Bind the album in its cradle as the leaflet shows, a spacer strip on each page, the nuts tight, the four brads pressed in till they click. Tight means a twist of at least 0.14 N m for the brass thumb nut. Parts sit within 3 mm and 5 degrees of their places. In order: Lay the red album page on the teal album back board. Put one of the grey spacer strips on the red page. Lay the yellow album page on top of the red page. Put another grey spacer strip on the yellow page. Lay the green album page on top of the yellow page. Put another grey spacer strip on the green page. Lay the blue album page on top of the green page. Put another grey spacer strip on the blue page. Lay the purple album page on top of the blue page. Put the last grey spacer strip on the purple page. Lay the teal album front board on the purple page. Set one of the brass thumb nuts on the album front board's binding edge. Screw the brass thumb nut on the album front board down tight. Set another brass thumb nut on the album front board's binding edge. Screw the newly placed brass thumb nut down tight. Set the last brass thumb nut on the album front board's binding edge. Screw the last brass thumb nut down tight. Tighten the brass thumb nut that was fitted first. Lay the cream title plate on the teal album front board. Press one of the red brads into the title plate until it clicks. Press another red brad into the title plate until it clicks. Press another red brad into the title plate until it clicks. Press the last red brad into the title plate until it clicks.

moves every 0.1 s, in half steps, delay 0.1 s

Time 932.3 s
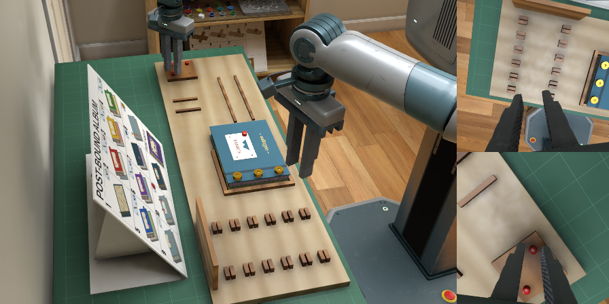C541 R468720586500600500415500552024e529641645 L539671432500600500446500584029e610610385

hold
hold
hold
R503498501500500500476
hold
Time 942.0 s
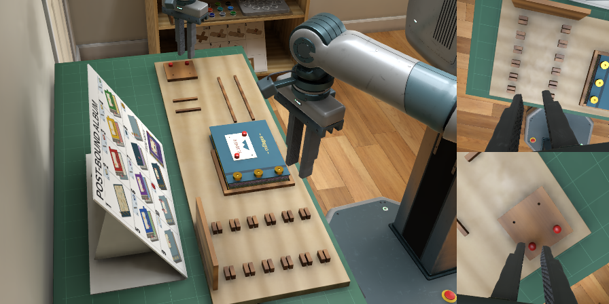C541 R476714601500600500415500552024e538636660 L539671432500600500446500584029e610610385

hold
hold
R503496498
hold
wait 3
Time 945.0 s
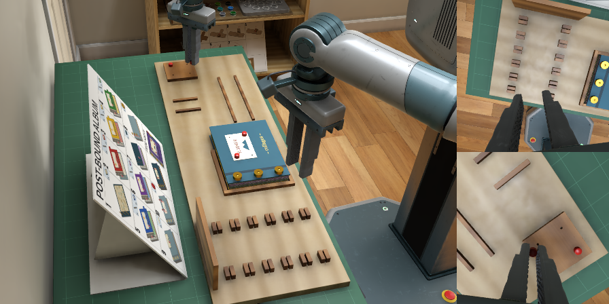C541 R484710582500600500415500553011e532636652 L539671432500600500446500584029e610610385

R562482332
R563490331
R563494331
R563496331
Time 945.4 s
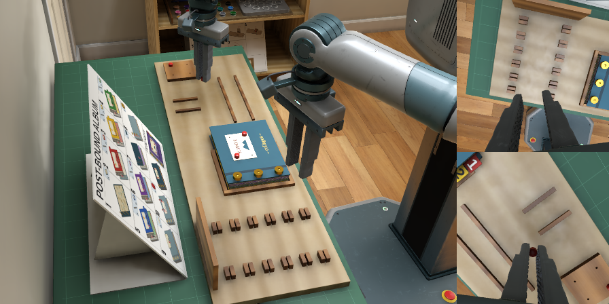C541 R493708555500600500415500553011e523637634 L539671432500600500446500584029e610610385

R562498329
R562498332
R561498335
R558498344
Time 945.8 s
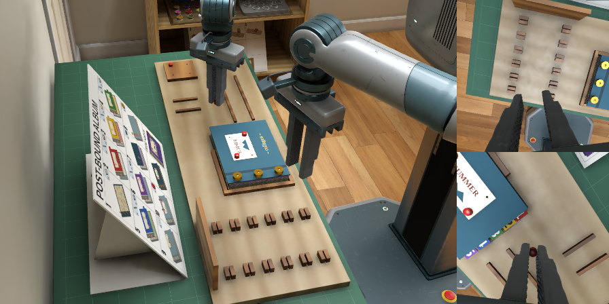C541 R502708528500600501415500553011e517640611 L539671432500600500446500584029e610610385

R548498372
R536498407
R522498446
R512498475
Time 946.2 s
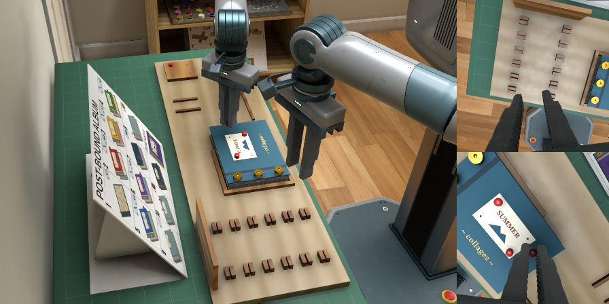C541 R509708510500600501415500553011e516641595 L539671432500600500446500584029e610610385

hold
hold
hold
hold
hold
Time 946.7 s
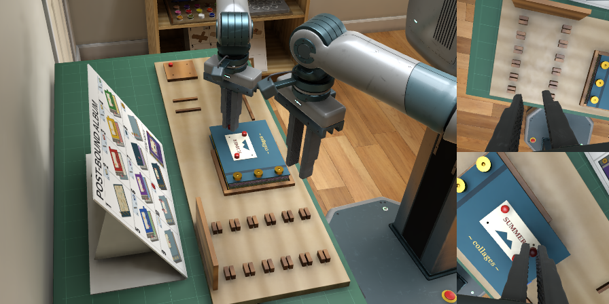C541 R509708509500600500415500552011e516641594 L539671432500600500446500584029e610610385

hold
R501498504
hold
R501498504
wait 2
R501506504
R499514503
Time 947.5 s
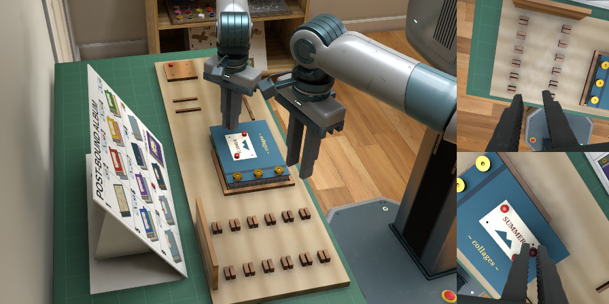C541 R509708509500600500415500552011e516641594 L539671432500600500446500584029e610610385

R499526503
R501532502
R501530502
R501524502e501506494
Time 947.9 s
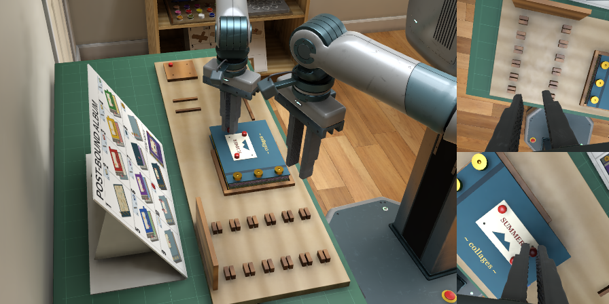C541 R509712509500600500415500553011e516644594 L539671432500600500446500584029e610610385

R501516502e501504497
R501514502
R501514502
R501514502
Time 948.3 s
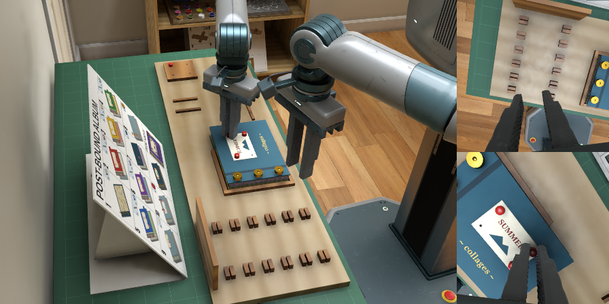C541 R509715509500600500415500552011e516644594 L540671432500600500446500584029e610610385

hold
R501516502
hold
hold
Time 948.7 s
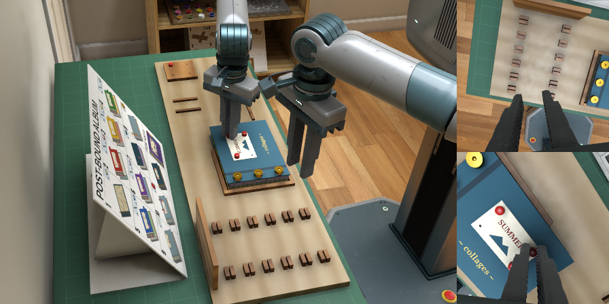C541 R509715509500600500415500552011e516644594 L540671432500600500446500584029e610610385

R499510503
R499506503
R499500503
R501494502
R501492502
hold
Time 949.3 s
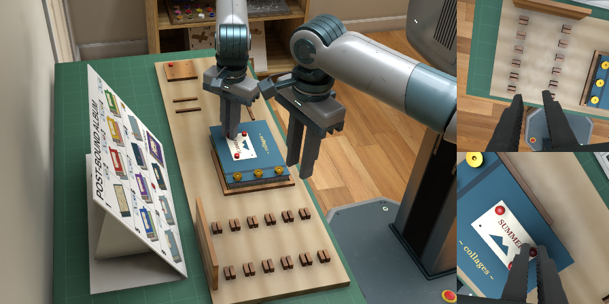C541 R509715509500600500415500552011e516644594 L539671432500600500446500584029e610610385

hold
R501490502
R499490503
R499490503
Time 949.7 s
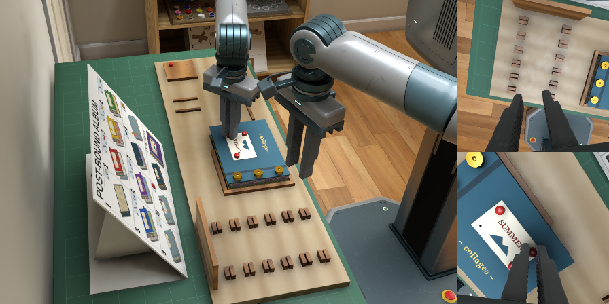C541 R509715509500600500415500552011e516644594 L539671432500600500446500584029e610610385

hold
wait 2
R499498503
R499500503
R499502503
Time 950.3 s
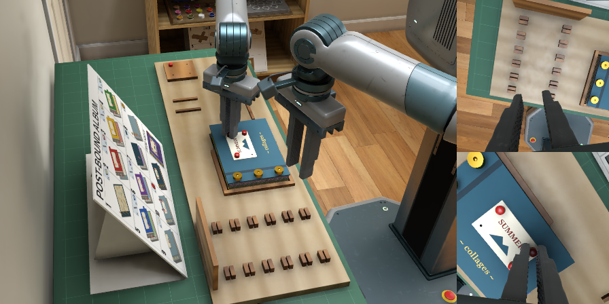C541 R509714509500600500415500552011e516644594 L540671432500600500446500584029e610610385

R499506503500500500510
R501504502500500500509
hold
hold
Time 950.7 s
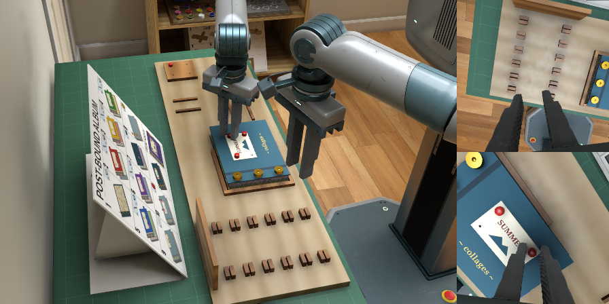C541 R509715509500600500415500553020e516644594 L539671432500600500446500584029e610610385

R502498503
R502486506
R496472515498500501504
R481466542
R464470575
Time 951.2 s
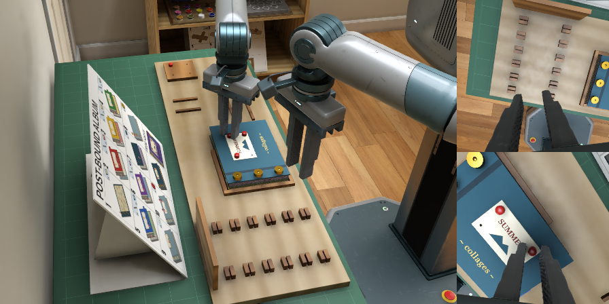C541 R508713510500600500415500552024e516643596 L539671432500600500446500584029e610610385

R447482614
R433492640
R426500655
R423504660
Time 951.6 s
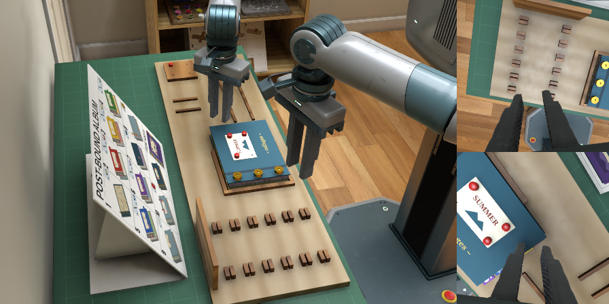C541 R500710527500600499415500552024e518641614 L539671432500600500446500584029e610610385

R424506661
R422508662
R424508661
R422508662
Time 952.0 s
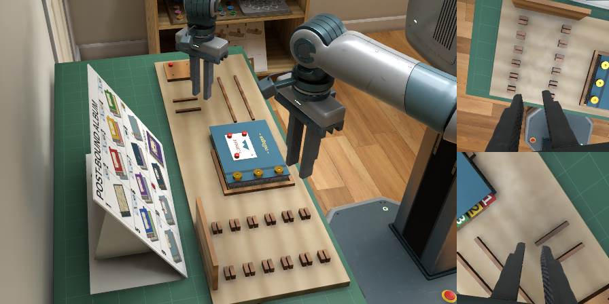C541 R487712552500600499415500552024e523639633 L539671432500600500446500584029e610610385

R424506661e533484580
R423506660
R423504657
R430504649
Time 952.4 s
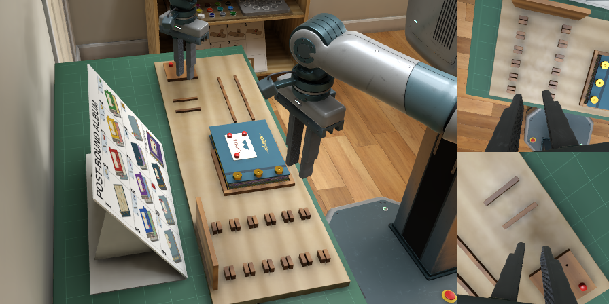C541 R474713578500600499415501552024e529637646 L539671432500600500446500584029e610610385

R443504622
R460502590
R476500553
hold
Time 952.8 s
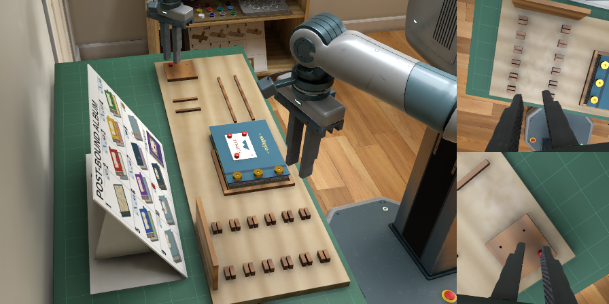C541 R465714597501600499415501552024e532637651 L539671432500600500446500584029e610610385

R497498509
hold
hold
hold
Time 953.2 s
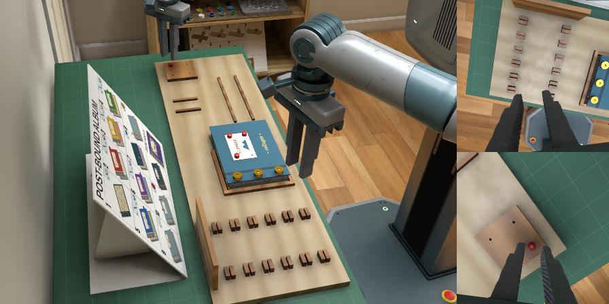C541 R464714599500600500415500552024e532637651 L539671432500600500446500584029e610610385

hold
hold
R503498498
R504496495
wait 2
R502498499
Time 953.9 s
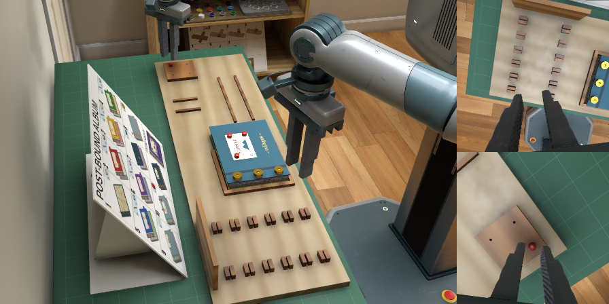C541 R464714598500600500415500552024e532637651 L539671432500600500446500584029e610610385

hold
hold
R504510502
R504524502
R505534504
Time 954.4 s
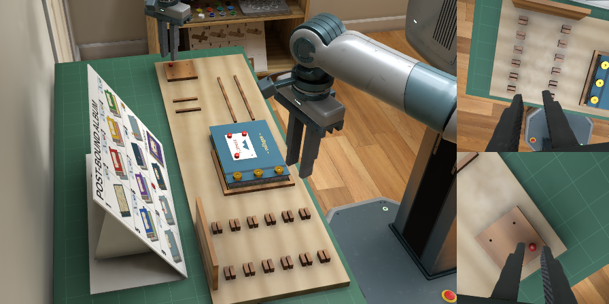C541 R465715598500600500415500552024e532637651 L539671432500600500446500584029e610610385

R504536502
R504528502
R504518499
hold
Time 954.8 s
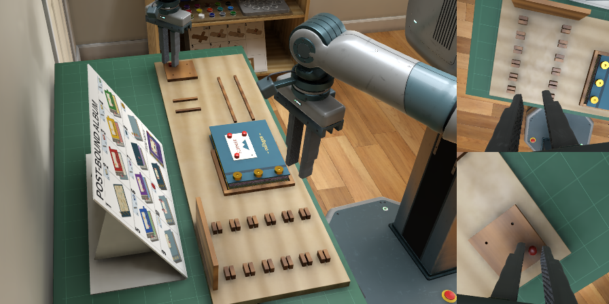C541 R465721599500600500415500552024e532640651 L539671432500600500446500584029e610610385

hold
hold
R503498501500500500476
hold
hold
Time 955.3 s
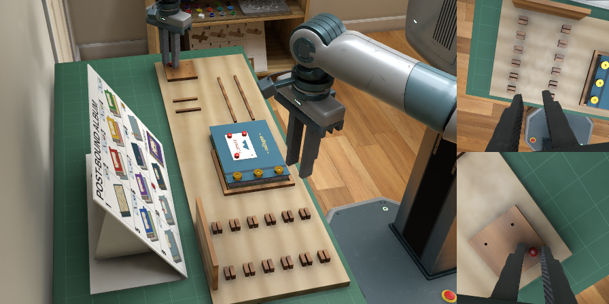C541 R465721599500600500415500552011e532640651 L539671432500600500446500584029e610610385

hold
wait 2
R502486499
R504474495
R516458474
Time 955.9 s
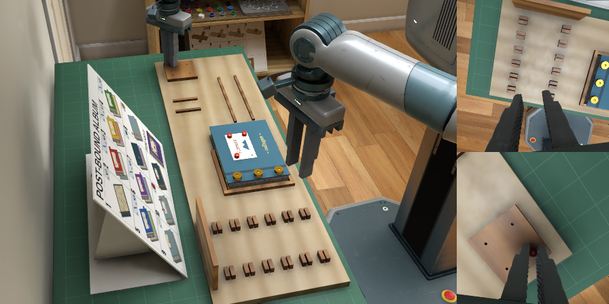C541 R465720599500600500415500552011e532639651 L539671432500600500446500584029e610610385

R532450447
R552450409
R567454379
R578460362e468490447
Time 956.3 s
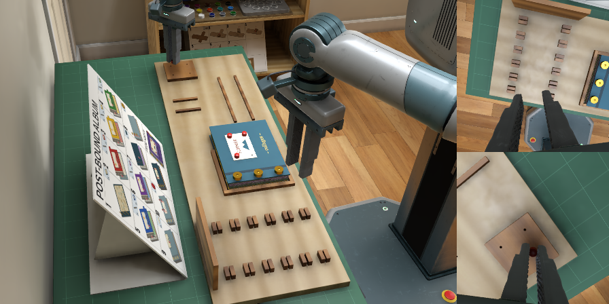C541 R470713590500600500415500553011e530637649 L539671432500600500446500584029e610610385

R582468354
R585478352
R587486351
R586490349
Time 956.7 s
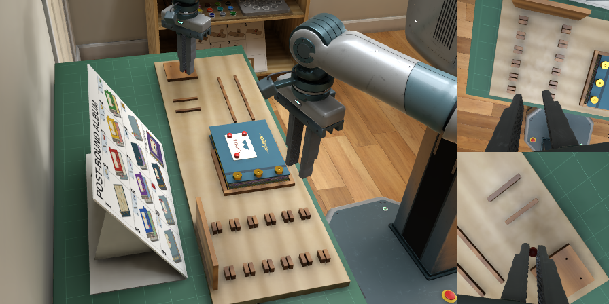C541 R482709567500600500415500553011e525637639 L539671432500600500446500584029e610610385

R586494349
R588496348
R588498348
R588498348e471512369
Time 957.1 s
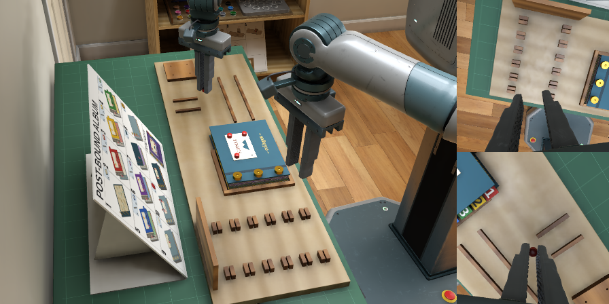C541 R495708542500600500415500553011e519639622 L539671432500600500446500584029e610610385

R588498348e476506362
R586498349e482506357
R586498349e491510351
R584498353
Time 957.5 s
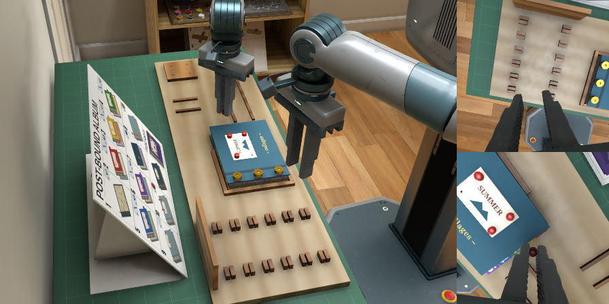C541 R509708518500600500415500553011e516640600 L539671432500600500446500584029e610610385

R579498361
R565498390
R550498420
R530498455
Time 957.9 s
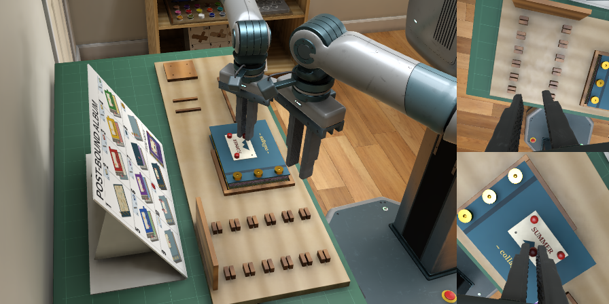C541 R520708497500600500415500553011e517641581 L539671432500600500446500584029e610610385

hold
R505498494
hold
hold
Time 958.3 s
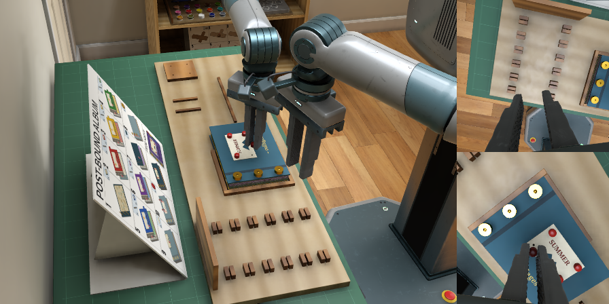C541 R523708493500600500415500553011e517642578 L539671432500600500446500584029e610610385

hold
hold
hold
R501498504
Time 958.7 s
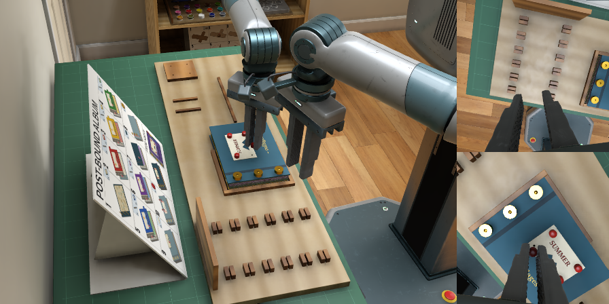C541 R523708493500600500415500552011e517642578 L539671432500600500446500584029e610610385

R500498507
hold
hold
hold
hold
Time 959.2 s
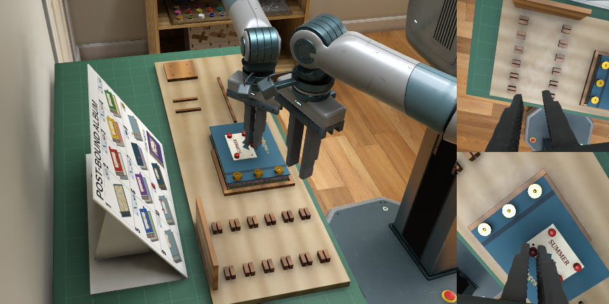C541 R523708493500600500415500552011e517642578 L539671432500600500446500584029e610610385

R501506502
R502516503
R502526503
R501532504
R501530504
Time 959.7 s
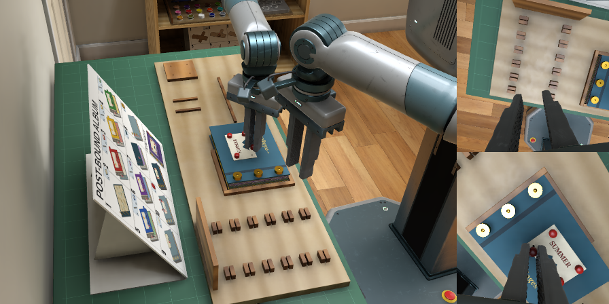C541 R523712493500600500415500552011e517644578 L539671432500600500446500584029e610610385

R499524503
R501518502
R501514502
R501514502
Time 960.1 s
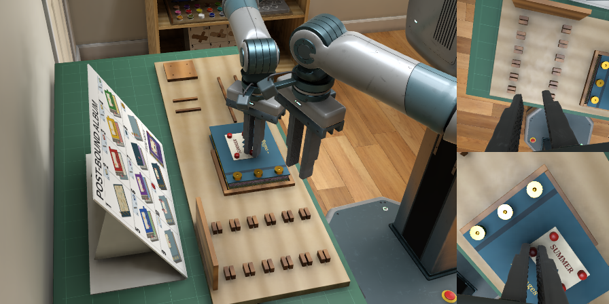C541 R522715493500600500415500552011e518646578 L539671432500600500446500584029e610610385

R502514503
R502516503
hold
hold
